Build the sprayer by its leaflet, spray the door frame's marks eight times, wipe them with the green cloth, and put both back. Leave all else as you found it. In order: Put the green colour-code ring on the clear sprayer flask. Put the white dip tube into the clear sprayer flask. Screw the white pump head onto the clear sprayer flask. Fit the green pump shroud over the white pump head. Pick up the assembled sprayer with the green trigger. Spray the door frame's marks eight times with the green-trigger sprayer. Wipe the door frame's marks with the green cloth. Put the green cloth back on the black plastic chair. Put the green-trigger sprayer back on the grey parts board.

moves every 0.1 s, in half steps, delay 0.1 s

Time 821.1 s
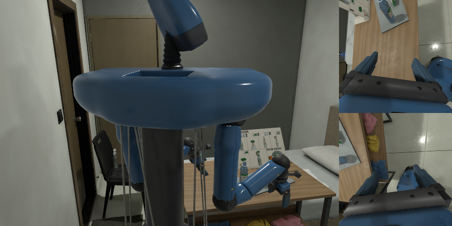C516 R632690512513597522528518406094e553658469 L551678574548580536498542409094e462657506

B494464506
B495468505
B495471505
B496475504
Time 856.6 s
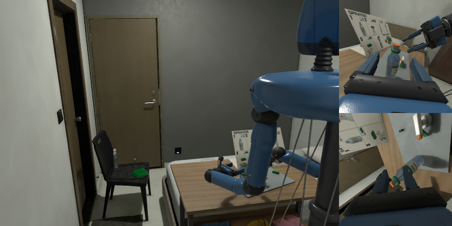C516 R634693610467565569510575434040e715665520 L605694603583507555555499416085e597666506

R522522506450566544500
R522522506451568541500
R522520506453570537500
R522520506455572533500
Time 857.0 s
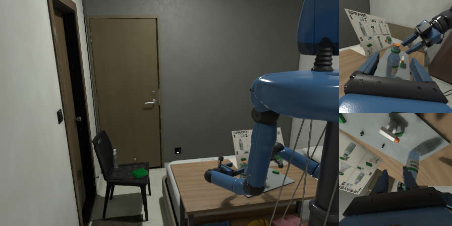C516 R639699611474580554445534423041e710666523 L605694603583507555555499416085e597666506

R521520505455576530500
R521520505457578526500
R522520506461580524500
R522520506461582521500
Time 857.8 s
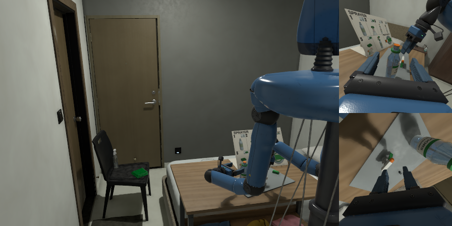C516 R648707613489597523404484521041e700666535 L605694603583507555555499417085e597666506

R522518503471586501500
R522516503475584496500
R518512504481570494500
R511508504488548497500
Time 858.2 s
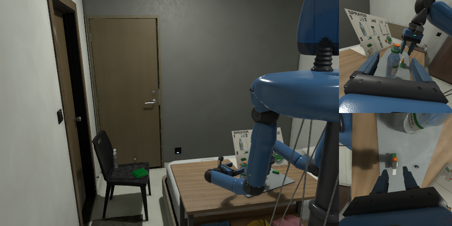C516 R653711614497600506437493578040e696664543 L605694603583507555555499417085e597666506

R506504501493528498500
hold
hold
R500500500500500500500
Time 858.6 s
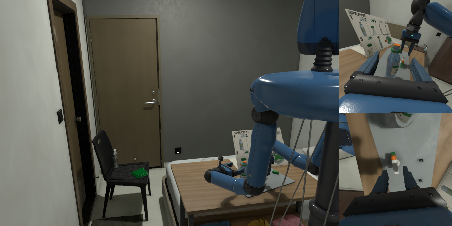C516 R655712615500600500458500591040e694664546 L605694603583507555555499416085e597666506

R500500500
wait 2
L500500500
R502502499e502492499 Le500490503
Re502482499 L500502500e496480505
Re502474499 Le494472509
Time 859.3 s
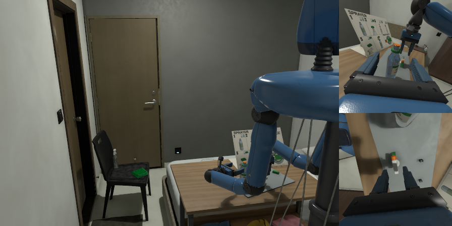C516 R655712615500600500458500591040e694663546 L605694603583507555555499416085e597665507

Re502468499 Le493468510
Re502464499 Le492462513
Re502464499 Le492462513
Re500466500 Le492464513
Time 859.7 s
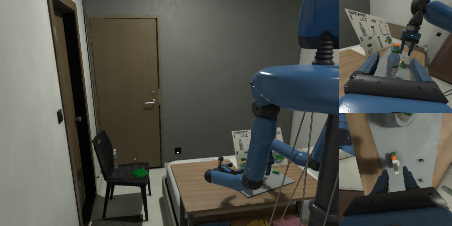C516 R655713615500600500458500591040e695656545 L605694603583507555555499417085e595658509

R499498498e500468500 L500498500e492466513
Re500474500 Le493472510
R500498500
hold
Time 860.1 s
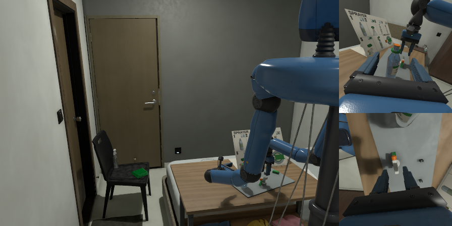C516 R655712614500600500458500591040e695650545 L605694603583507555555499417085e593651512

hold
hold
hold
R500514500 L517518510500500503500
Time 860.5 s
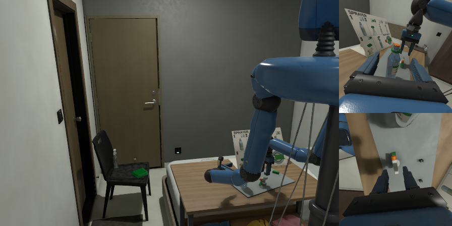C516 R655712615500600500458500591040e695649545 L605694603583507555555499416085e593651512

R500532500500502500500 L535538521498500507500
R500542500 L547552530494500509500
R501544502498502501500 L553560535494500509500
R501534502 L556556536494500509500e495484551
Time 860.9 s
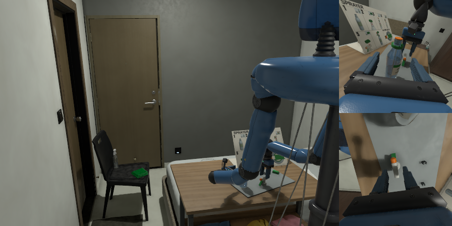C516 R655720615500600500459500591040e694649546 L613703608583512554555500416085e593650516

R500520500 L552548534496500508500
L548532532
L543516528
R500498500 L531506519
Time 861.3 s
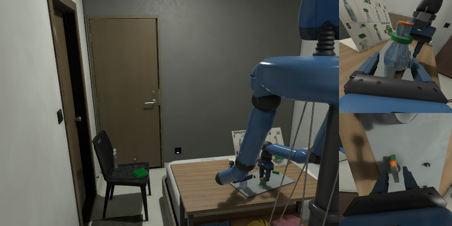C516 R655724615500600499460501592040e694648547 L625712616582516554555500416085e592646528

L518502511
L508500507498500501500
L501500502
hold
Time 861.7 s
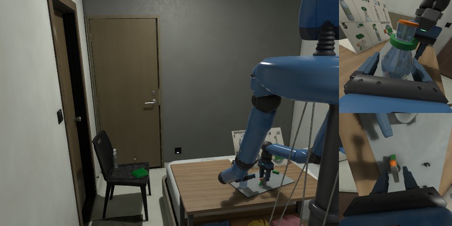C516 R655724615500600499460500592040e694648547 L629712618582517554555500416085e593645532

hold
R500500500500500500468 L500500500500500500461
hold
hold
hold
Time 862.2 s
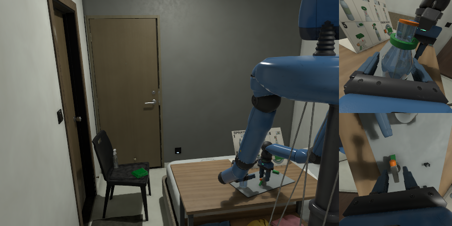C516 R655724615500600499460500592040e694648547 L628712618582517554555500416085e593645532

hold
hold
hold
hold
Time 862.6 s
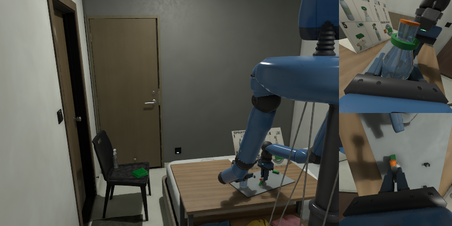C516 R655724615500600499460500592013e694648547 L628712618582517554555500416057e593645532

R502496499500500500494
R502480499
R499464498503494500500
R491454502510466503500
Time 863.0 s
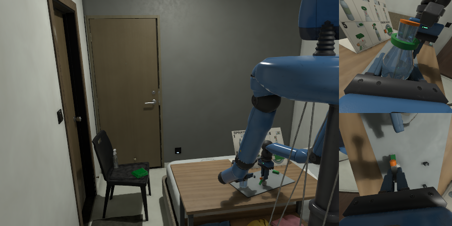C516 R655721615499600500459500591013e694648547 L628712618582517554555500416057e593645532

R487454502516436505500
R482454503519416506500
R480456503521406502500
R480458503523402498500
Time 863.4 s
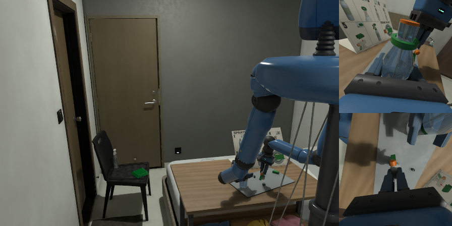C516 R651711615493599511420488559013e697650541 L628712618582517554555500416057e593645532

R481458501524402495500
R480456503526402491500
R481456501526404488500
R481456501525404487500
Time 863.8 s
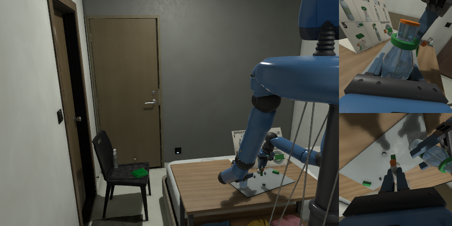C516 R648702616487597520401488496013e699650537 L628712618582517554555500416057e593645532

R481458501523404483500
R482458499523406481500
R482456499523406478500
R482458499522406476500
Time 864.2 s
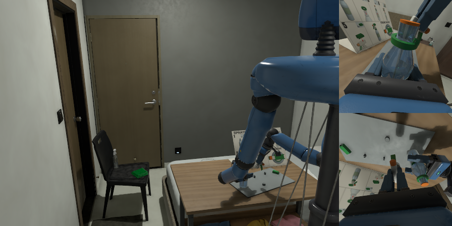C516 R644693616481595527429506430013e699650536 L628712618582517554555500416057e593645532

R483458500518408474500
R483458497517408473500
R483458497514406472500
R482462499511406472500
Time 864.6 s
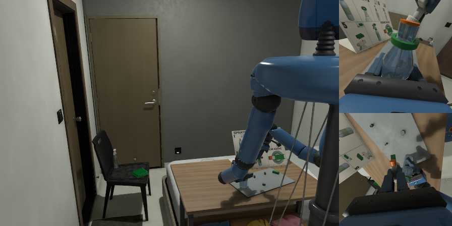C516 R639682616481594527503528404013e697650538 L628712618582517554555500416057e593645532

R480466497510404473500
R476474495507404472500
R472480493504404472500
R468488494503404473500
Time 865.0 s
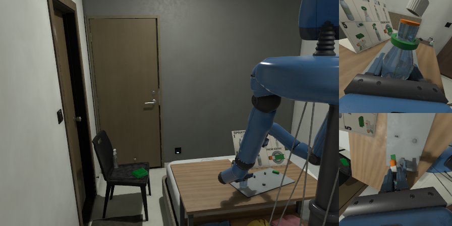C516 R634676615484597519571525434013e692648545 L628712618582517554555500416057e593645532

R465496493499404476500
R462502493496402478500
R460506492492402479500
R461508491490404480500
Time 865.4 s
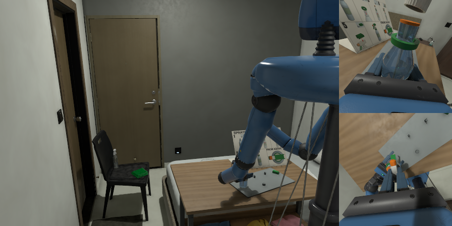C516 R628675614491599510599510491013e683645552 L628712618582517554555500416057e593645532

R465508493490412483500
R475506496493434490500
R483502497499458498500
R492500499501480502500
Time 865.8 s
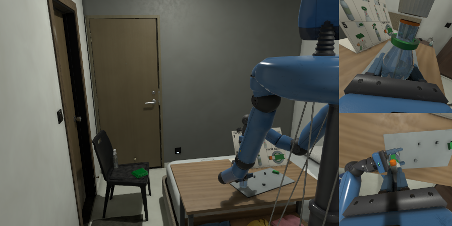C516 R620677613500600500586500552013e674640558 L628712618582517554555500416057e593645532

R497498500500494500500
hold
hold
hold
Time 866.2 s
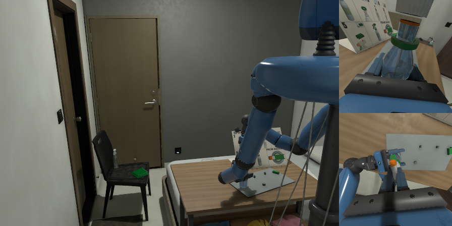C516 R619677612500600500580500559013e674640558 L628712618582517554555500416057e593645532

R499504498
R500508497
R500512497
R500514500
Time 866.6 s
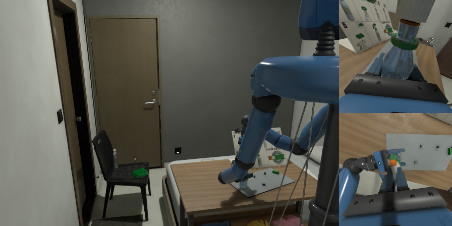C516 R619678612500600500581500559013e674640558 L628712618582517554555500416057e593645532

R500516500
R500516500498506501500 L500500500500498500500
R500508500501546502500 L498500501500494500500
R500502500500590500500 L498498501501490502500
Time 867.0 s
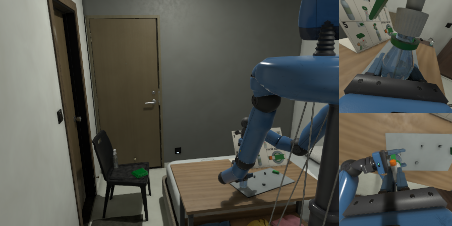C516 R619681612500600500584500554013e674640558 L628712618582517555556500417057e593645532

R500502500500610500500 L500498503501486502500
R500502500500612500500 L498498504503486500500
R499502498501612502500 L497498502503486500500
R499502498500614500500 L497498502501486502500
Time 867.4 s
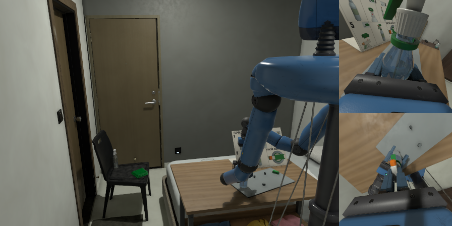C516 R619681612500600500597500477013e675641558 L628712619576517562563500422057e595647527

R500502500498614501500 L497498502501486502500
R500502500500614500500 L497498502503486500500
R499502498500614500500 L497498502503486500500
R499502498500612500500 L497498502501484502500
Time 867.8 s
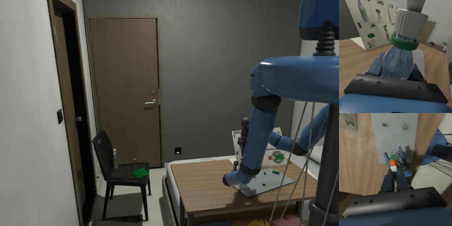C516 R619681612501600501546500411013e675641558 L627712620570517570571500429057e597648521

R500502500498612501500 L497498502501484502500
R500502500500614503500 L498498501501486502500
R500502500501614502500 L498498501503486500500
R498502501500614500500 L497498502503486500500
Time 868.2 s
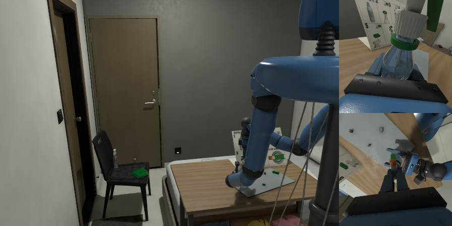C516 R619682612500600500463500407013e675641558 L626712621562518577578500437057e598649517

R498502501500614500500 L498498501500486500500
R500502500500612500500 L497498500501486502500
R500502500501612502500 L496498501501486502500
R500502500501614502500 L496498501501486502500
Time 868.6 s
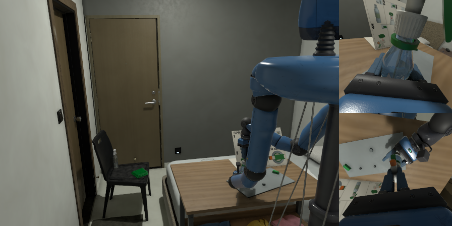C516 R619682612501600500406501466013e674640558 L625712621554517582584499445057e599650513

R500502500501614502500 L496498501501486502500
R500502500500614500500 L496498501501486502500
R498502501500612500500 L496498501501486502500
R500502500500612500500 L496498501501486502500
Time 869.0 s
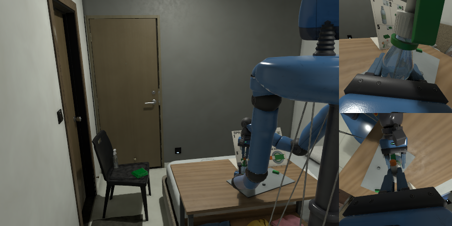C516 R619682612500600500413501549013e674640558 L624712622545518587589500454057e600650510

R499502498500612500500 L497498500503486500500
R499502498500614500500 L496498498501484502500
R499502498500614500500 L496498498501486502500
R500502500501612502500 L496498501501486502500
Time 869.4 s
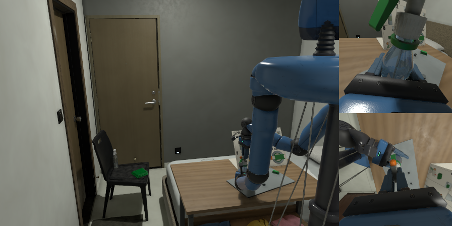C516 R619682612500600500469500595013e674640558 L623712622537517591593500462057e601651508

R500502500501612502500 L496498501501486502500
R500502500500604500500 L497498500501486502500
R498502501500564500500
R498502501500524500500
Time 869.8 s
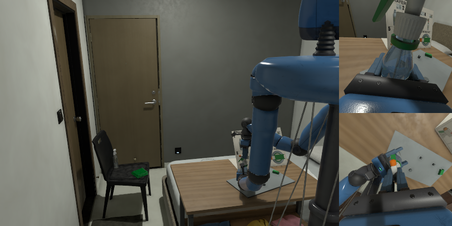C516 R619682612500600500549500587013e675641558 L622712623528517594596500472057e601651506

hold
hold
R500500500500500500500 L500500500500500500500
hold
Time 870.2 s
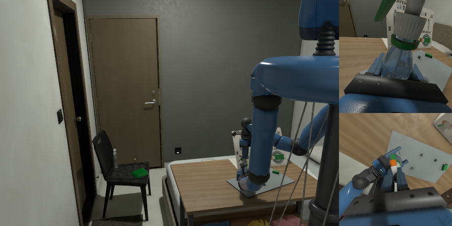C516 R619682612500600500559500581013e675641558 L622712623527517595596499472057e601651506

hold
hold
hold
hold
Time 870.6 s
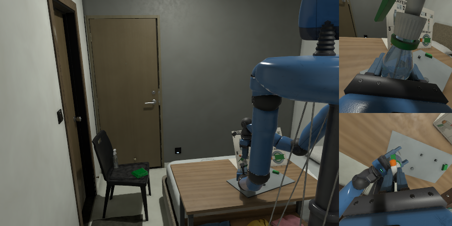C516 R619682612500600500559500581013e675640558 L622712623527517595596499473057e601651506

hold
hold
R500500500500500500526 L500500500500500500517
hold
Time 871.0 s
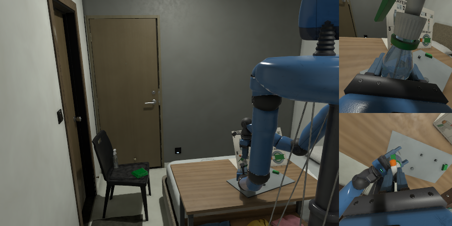C516 R619682612500600500559500581013e675640558 L622712623527517595596499473057e601651506

hold
hold
hold
hold
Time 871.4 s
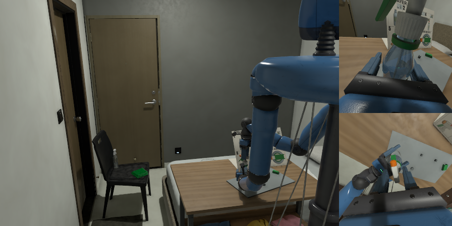C516 R619682612500600500559500581039e675641558 L622713623527518595596499473074e601651506

hold
R500492500
R500482500500498500500
R500478500
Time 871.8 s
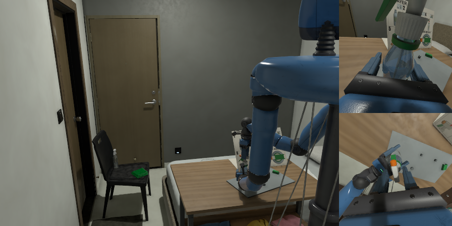C516 R619681612500600500559500581039e674640558 L622713623527517595596499473074e601651506

R500476500
R499482498501472502500 L502498499500504500500
R499492498501430502500 L503498498501508502500
R500498500500404500500 L505498496501510502500
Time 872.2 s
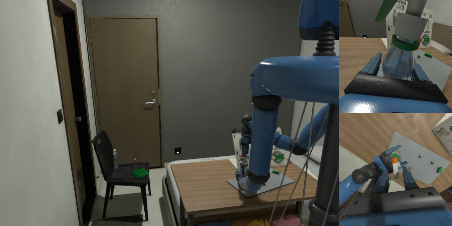C516 R619677612500600500544500590039e674640558 L622712623529517594596500471074e601651506

R500500500499396498500 L506498498501512502500
R500500500499394498500 L504500499500512500500
R500500500500396500500 L504500499500512500500
R500500500500396500500 L503500498500512500500
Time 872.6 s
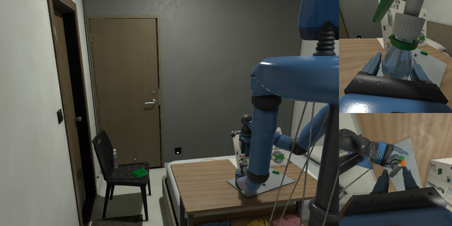C516 R619677612500600500468500595039e674640558 L624712622537517591593500463074e601651507

R502500499500394500500 L505500496500512500500
R502498499500396500500 L505500496500512500500
R500500500500396500500 L504500499500514500500
R500500500500394500500 L504498499500514500500
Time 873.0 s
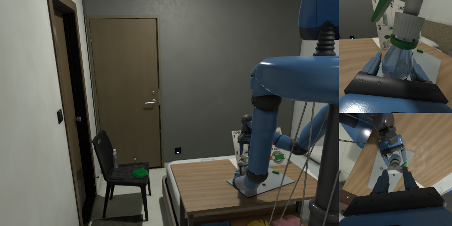C516 R619677612500600500410500543039e674640558 L625712622545517587589501454074e600651509

R500500500500396500500 L503498498500512500500
R500500500499396498500 L503500498500512500500
R500498500499396498500 L505500496500512500500
R500498500500394500500 L505500496500512500500
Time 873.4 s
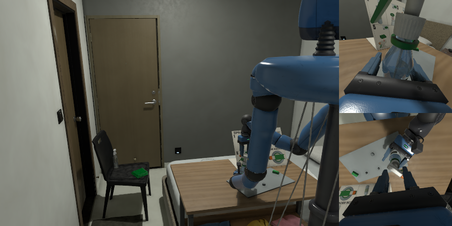C516 R619677612500600500403500475039e674640558 L625712621553517583584501446074e599650512

R500500500500394500500 L503500498500512500500
R500500500500396500500 L503500498500512500500
R500500500500396500500 L505498496500512500500
R502500499500396500500 L505498496500514500500
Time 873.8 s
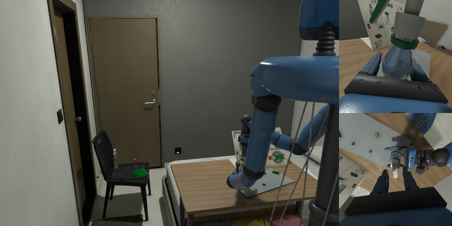C516 R619677612500600500459500409039e674640558 L626712621561517577579501438074e599650515

R502500499500396500500 L505500496500514500500
R500498500500396500500 L503500498500512500500
R500498500500396500500 L503500498500512500500
R500500500500394500500 L503500498500512500500
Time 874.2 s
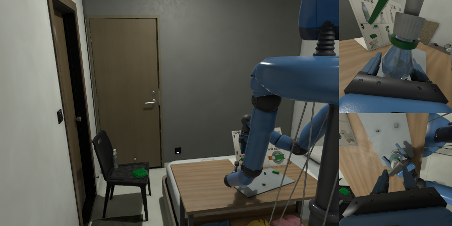C516 R619677612500600500536500407039e674640558 L627712620568517571572501431074e597649519

R500500500500394500500 L502500496500512500500
R500500500500396500500 L504498495500512500500
R500498500500396500500 L505498496500514500500
R500498500500396500500 L503500498500514500500
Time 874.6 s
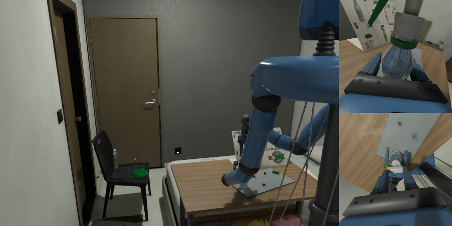C516 R619677612500600500592500461039e674640558 L628712619575517564565501424074e596648523

R500500500500396500500 L503500498498512501500
R500500500500396500500 L503500498498512501500
R499500498500396500500 L502500496500512500500
R499504498500422500500 L502498496500510500500
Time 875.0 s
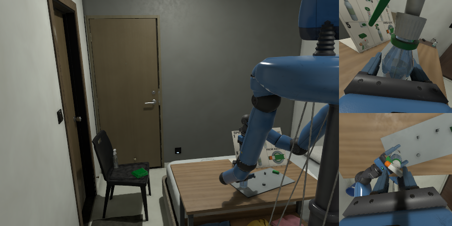C516 R619677612500600500592500538039e674640558 L628712619580517557558500418074e594646529

R502514499500464500500
R502522499
R500526500
R500520500
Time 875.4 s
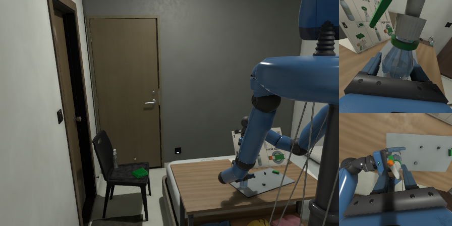C516 R619680612500600500579500561039e674640558 L628712618582517554555500417074e593645531

hold
hold
R502500499501500502469 L500500500500500500476
hold
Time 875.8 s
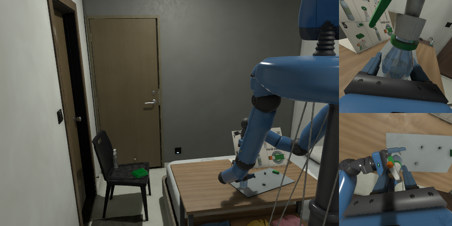C516 R619682612500600500580500561039e675641558 L629712618582518554555500417074e593645531

hold
hold
hold
hold
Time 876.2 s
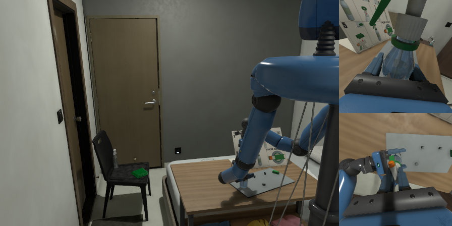C516 R619682612499600500580500561014e675641557 L629712618582518554555500416058e593645531

hold
R500500500500528500500 L498500501500496500500
R500500500500572500494 L498500501500492500492
R499500498500598500500 L497500502500488500500
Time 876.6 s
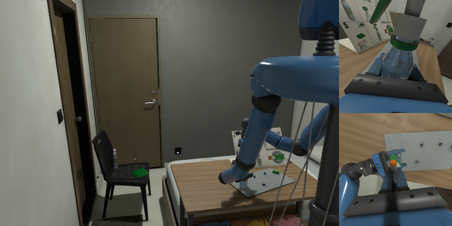C516 R619682612500600501588500547013e675641557 L628712618581518556557500418056e593645531

R499500498500604500500 L497500502500486500500
R499500498498606501500 L498500504500486500500
R500500500498606501500 L500500503500488500500
R500500500498604501500 L500500503500488500500
